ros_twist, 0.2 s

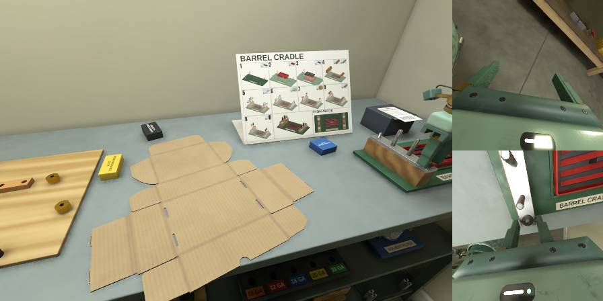R 487 -599 936, 0 0 -100, 1 -100 0, 34. L -113 357 383, -86 -8 -51, -27 91 31, 110. Base. Head -14 34. Camera 224 -22 1234, 80 -20 -56, -25 -97 0

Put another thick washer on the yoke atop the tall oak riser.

right_twist: {linear: {x: 0.002, y: 0.039, z: 0.097}, angular: {x: 0.00, y: 0.00, z: 0.21}}
right_gripper: {position: 0.034}
left_twist: {linear: {x: 0.000, y: 0.000, z: 0.000}, angular: {x: 0.00, y: 0.00, z: 0.00}}
left_gripper: {position: 0.110}
cmd_vel: {linear: {x: 0.000, y: 0.000}, angular: {z: 0.00}}
head: {pan: 0.00, tilt: 0.00}
